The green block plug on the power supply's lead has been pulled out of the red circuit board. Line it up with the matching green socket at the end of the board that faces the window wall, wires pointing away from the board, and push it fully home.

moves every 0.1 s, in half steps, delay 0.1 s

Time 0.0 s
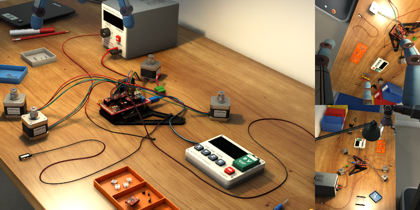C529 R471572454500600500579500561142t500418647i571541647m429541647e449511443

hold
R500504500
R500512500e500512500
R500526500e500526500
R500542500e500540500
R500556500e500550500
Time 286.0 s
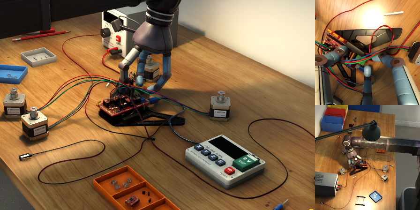C529 R495636516479597489572522565044t500447646i517510647m484510648e488576507

hold
Rm503498499
hold
hold
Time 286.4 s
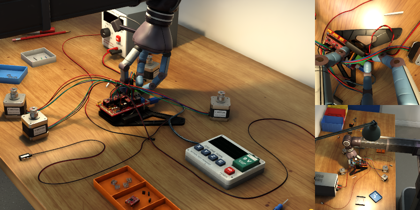C529 R495636516479597489572522565037t500449646i517510647m491505647e488576507

hold
hold
R500502500
R500502498502500498500
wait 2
R500500500
hold
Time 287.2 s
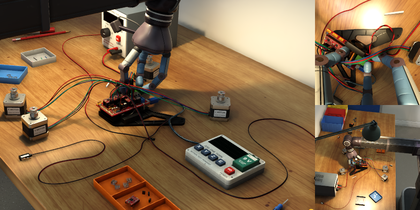C529 R495636516480598490572521566037t500449646i517510647m492505647e488576506

hold
Rt500504500
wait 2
Rt500504500
Rt500506500
Rt500507500m500499499
Rt500508500m500498499
hold
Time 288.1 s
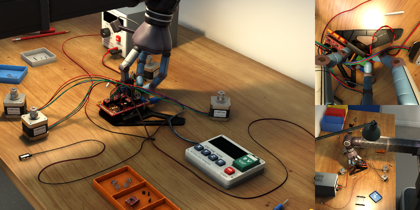C529 R495636516480597490572522566035t500453647i517510647m491506647e488576506

Rt500507499m501496498
Rt500505499m501494498
Rt500503499m502492498
Rt500502498m503491497
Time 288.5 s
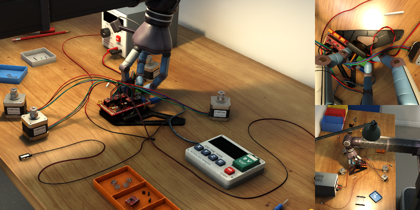C529 R495636516480598490572521566034t500454647i517510647m491506647e488576506

Rt500501498m504490497
Rt500501499m504490497
Rt500505500
Rt500521500
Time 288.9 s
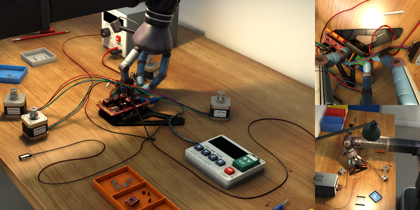C529 R495637516481598490572521566035t500451646i517510647m492503647e488576506

Rt500521500m503495497
Rm503495496
Rm502493495
Rm502490495
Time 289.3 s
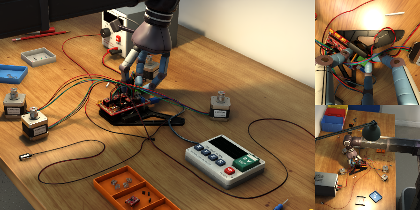C529 R495636515480597490572522566033t500457648i517510647m491508648e488576506

Rm503487494
Rm504483493
Rm505480492
Rm507479491
hold
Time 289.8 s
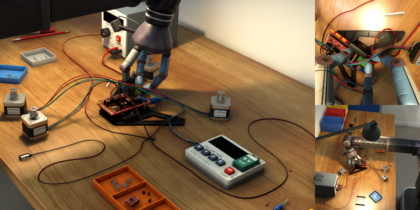C529 R495636516479597489572523566033t500458648i517510647m490508647e488576506

Rm507479492
hold
Rm508479491
Rt500501500m503484494
Rt500479498m499486494
Rt500471497m495489496
Rt500470495m493498498
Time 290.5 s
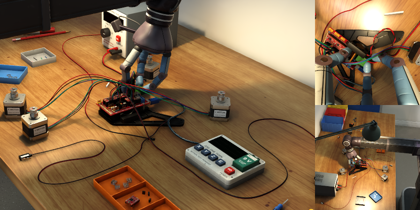C529 R495636516480597489572522566037t500451648i517510647m489502647e488576507

Rt500486497m494512503
Rt500507501m496519505
Rt500517503m500511503
Rt500517502m501503500
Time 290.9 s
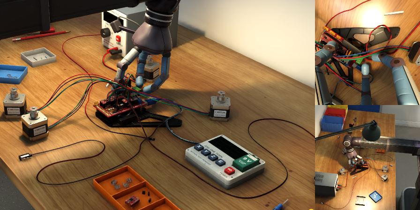C529 R495637516480598490572521566057t500427645i517510647m484507647e488576506

Rm501497499
Rt500506500
hold
hold
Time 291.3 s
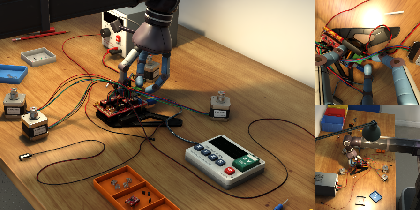C529 R495636516480598490572521566046t500444647i517510647m485510647e488576506

hold
Rt500502500
R500498500
R500492500t500503499e502492502
R500486500e502486502
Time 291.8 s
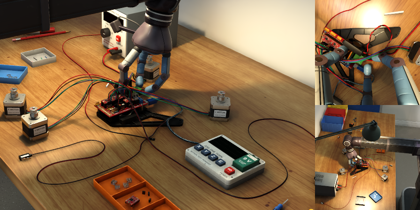C529 R495636516480598490572521566045t500446647i517510647m485509647e488576506

Rt500501500
Rt500499501
Rt500498501
hold
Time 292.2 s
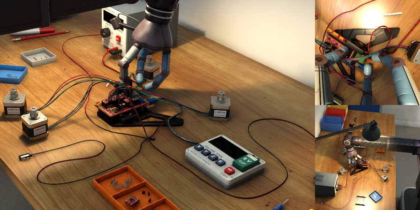C529 R495635516480598490572521566044t500446647i517510647m485509647e488575506

hold
R501500496500504500500
R503500493502510498500
R502500489503512495500
R502502489503512495500
R501500494502508498500
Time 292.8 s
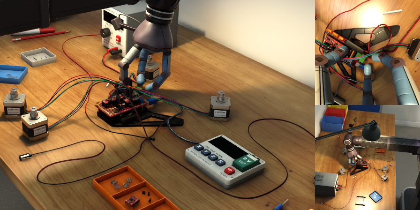C529 R496635515481598492575520563045t500446647i517510647m485509647e488575505

hold
R500500500
hold
hold
R498502500504496497500
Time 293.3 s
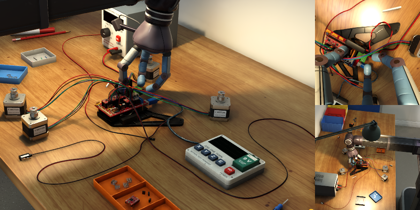C529 R496635514482598493578519560045t500446647i517510647m485509647e487575503

R496502503503490495500
R496502503503490495500
hold
hold
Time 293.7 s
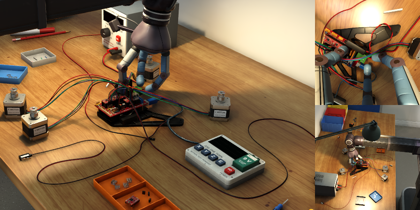C529 R495635514484599494575516564045t500446647i517510647m485509647e486575503

hold
Rt500504500i491495501m508495500
hold
Ri491495499
hold
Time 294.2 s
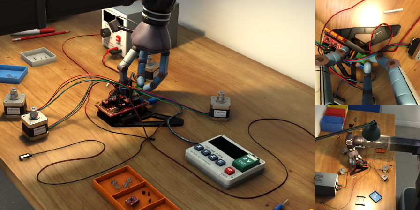C529 R495635514484599494575516564033t500449647i510506648m491505647e485575503

hold
Ri498499499
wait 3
R500500498
R502500498500502500500
hold
R500500498
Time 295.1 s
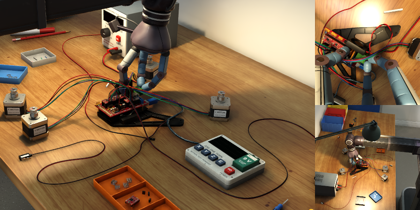C529 R495635514484599494575516564030t500449647i508505647m493504647e485575503

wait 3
Rt500504500
hold
hold
Rt500504499
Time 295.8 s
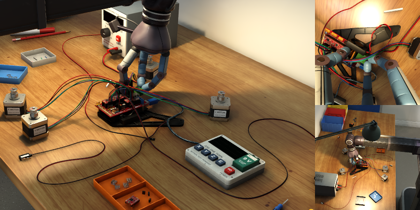C529 R495635514484599494576516563029t500451647i508505647m493504647e485575502

Rt500506499
Rt500507498
Rt500507498m501499499
Rm502498499
Rt500505499i499498499m502496498
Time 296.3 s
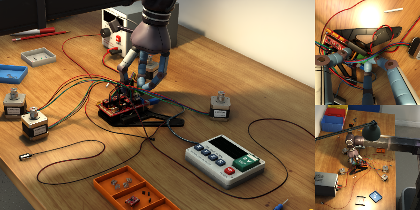C529 R495635514484599494576516563027t500454646i508506647m493505647e485575502

Rt500503501i498496499m502495498
Ri497495498m503494497
Rt500502502i496494498m503493497
Ri496493497
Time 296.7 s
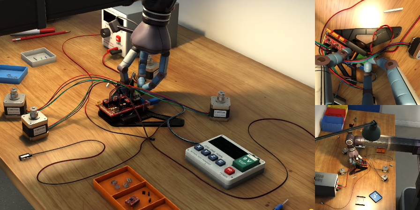C529 R495635514484599494576516563026t500454647i508505647m493505647e485575502

Ri495494497m503493497
Rt500510499m504494497
Rt500525498i495498497
Ri495500497m504497498
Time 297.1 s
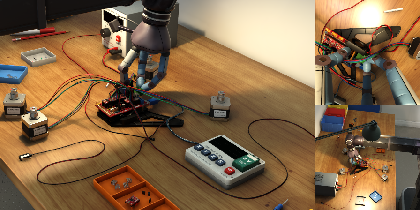C529 R495635514484599494576516563026t500452648i507502647m493503646e485575502

Ri496500496
Rm504493497
Ri496494495m504490496
Ri496490496m504486495
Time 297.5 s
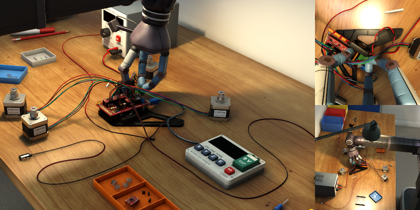C529 R495635514484599494576516563025t500459649i507508646m493508647e485575502

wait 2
Ri500496501m500495499
Ri500493501m499492498
Ri500490501m499489498
Ri500487500m499485497
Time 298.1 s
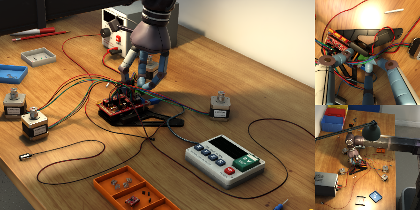C529 R495635514484598494576516563025t500459649i507507648m493508647e485575502

Ri501485498m500483495
Ri501483495m502482494
R502502500
hold
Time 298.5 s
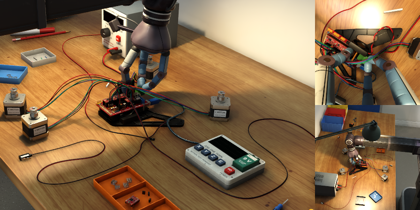C529 R495635514484599494576516563024t500457650i507505648m493506647e486575503

hold
hold
hold
R499502496500508500500
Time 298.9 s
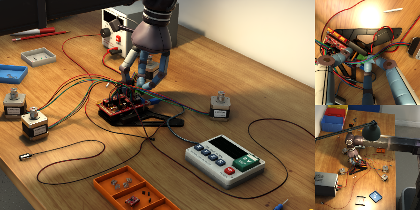C529 R496635514484599494576516563024t500456650i508503648m493505647e486575503

R499502494500514500500
R499502492500522500500
R497500492502522498500
R497500494502516498500
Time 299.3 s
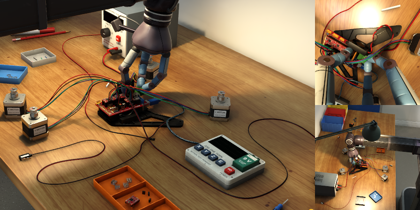C529 R496635514483598495581517557024t500456650i509502648m494505646e486575502

hold
hold
hold
R498502500
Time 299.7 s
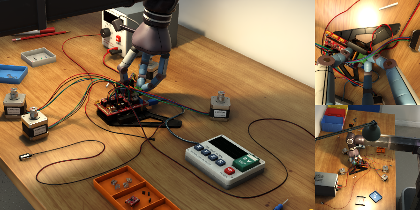C529 R496635513483599497583516553024t500456650i509502648m494504646e486574500

R498504500
hold
hold
R498504500500502498500i496503498m498500501
Ri494505497m497500501
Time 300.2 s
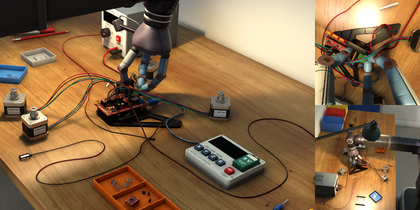C529 R496635513483598496583517553024t500456650i509502648m494504646e487575500

Ri492505495m495499501
Ri491501495m495494501
Ri491496495m495489500
Ri491491495m496485498
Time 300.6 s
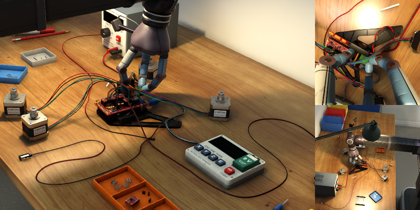C529 R495635513482598496583517553025t500461649i507509646m493509647e486575500

R505504503502498498500
R503504504502492498500i500495501m501495499
R500504502502486498500i501492501m502493498
R498504502501482496500i502489500m503490497
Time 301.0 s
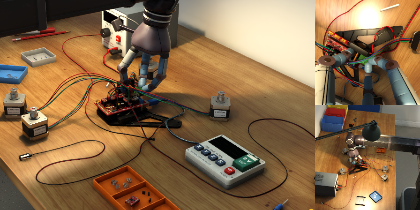C529 R495635513482598495582518554025t500459649i506508646m492507648e486575501

R500504502501484496500i503485499m504486496
Ri503484497m505483494
R500504498504494497500i503484496m507481492
Ri503484495m508480490
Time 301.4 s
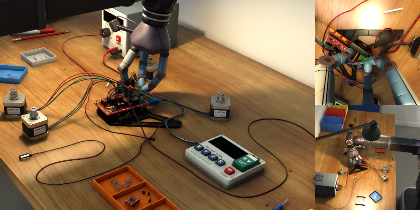C529 R495635514483598494578517561024t500459649i505507648m491506648e486575502

hold
hold
hold
R498502498
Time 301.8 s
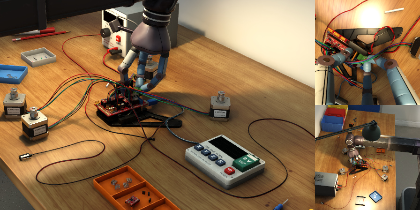C529 R495635513483598494577518562024t500457649i508503647m493504647e486575502

R498498498
hold
hold
hold
R500498500
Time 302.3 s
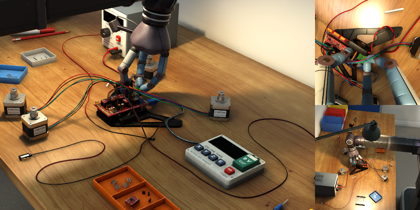C529 R495635513483598494577517562024t500456649i509502646m493503647e485575501

hold
hold
hold
Ri498503500m499501500
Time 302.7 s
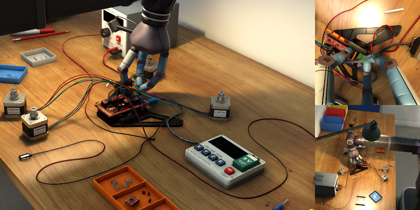C529 R495635513484599495577516562024t500456650i509501646m494503646e485574501

Rt500503499i504504500m493505500
R500500500t500474497i508505500m491504500
Rt500469497i511500499m489500499
Rt500466496i510499500m491500500
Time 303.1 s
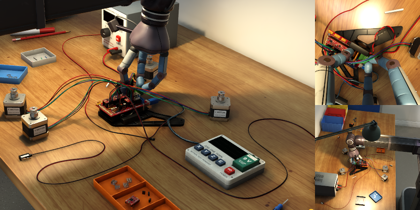C529 R495635514484599495577516562039t500446649i513506646m488507646e485574501

Rt500491497i501500500m499500500
Rt500510500i496501501m502501501
Rt500517501m504501501
Rt500514501i496501500
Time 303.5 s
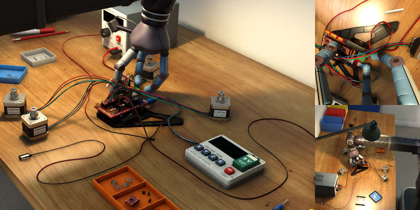C529 R495635513484599495577516562054t500430646i517506647m484507646e485574501

Rt500508500
Rt500504500
hold
Rt500501500
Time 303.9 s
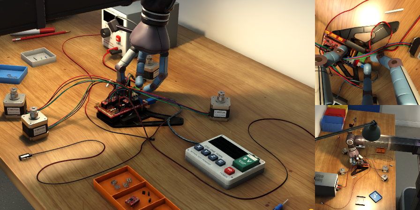C529 R495635513484599495577516562041t500445647i514507647m486508647e485574501

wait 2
R500498500
R500488500e500488502
R500472500e500472502
R500454500e500458502
R500438500e502448502
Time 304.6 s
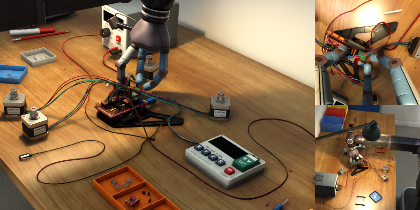C529 R495632514484599495577516562041t500445647i514507647m486508647e485573501

R500430500e505444503
R500430500e504444501
R500430498e502444502
R500432498e500444502
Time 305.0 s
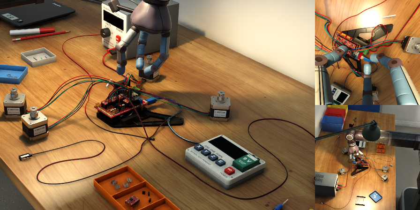C529 R495622514483598495577516562041t500445647i514507647m486508647e485563501

R500430500e500444502
R500432500e500444502
R500432500e500444502
R500440500e496444501
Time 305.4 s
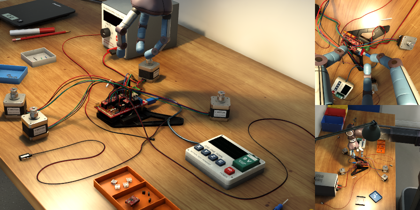C529 R495612513483598495577517562041t500445647i514507647m486508647e485553501

R500452500e496452501
R500472500500500498500
hold
hold
